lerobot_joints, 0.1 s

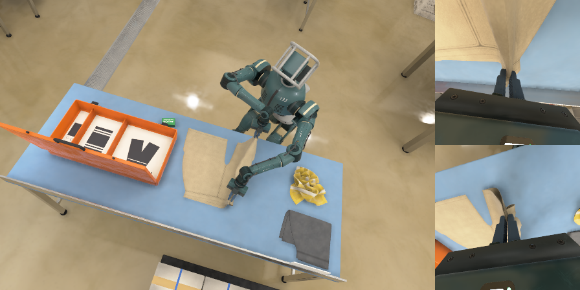R joints 108 2 -89 100 -81 85 -115, 351 100 187, 14 9 -99, -55 84 0, 5. L joints 95 25 -110 50 83 -58 48, 717 282 82, 47 15 -87, -30 95 0, 8. Torso joints 320. Base. Camera 1261 452 1599, -41 -28 -87, -74 66 14
{"right_j1.pos": 108.2, "right_j2.pos": 1.9, "right_j3.pos": -88.7, "right_j4.pos": 99.8, "right_j5.pos": -80.6, "right_j6.pos": 84.6, "right_j7.pos": -114.8, "right_grip.pos": 4, "left_j1.pos": 95.0, "left_j2.pos": 25.1, "left_j3.pos": -110.5, "left_j4.pos": 49.7, "left_j5.pos": 83.1, "left_j6.pos": -57.5, "left_j7.pos": 48.4, "left_grip.pos": 8, "t1.pos": 320.1, "forward.pos": 0.0, "left.pos": 0.0, "turn_left.pos": 0.0}

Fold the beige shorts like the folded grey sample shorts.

{"right_j1.pos": 108.2, "right_j2.pos": 2.0, "right_j3.pos": -88.7, "right_j4.pos": 100.0, "right_j5.pos": -80.6, "right_j6.pos": 84.6, "right_j7.pos": -114.9, "right_grip.pos": 5, "left_j1.pos": 95.0, "left_j2.pos": 25.0, "left_j3.pos": -110.5, "left_j4.pos": 49.5, "left_j5.pos": 83.1, "left_j6.pos": -57.5, "left_j7.pos": 48.4, "left_grip.pos": 7, "t1.pos": 320.1, "forward.pos": 7.4, "left.pos": -11.5, "turn_left.pos": 0.0}
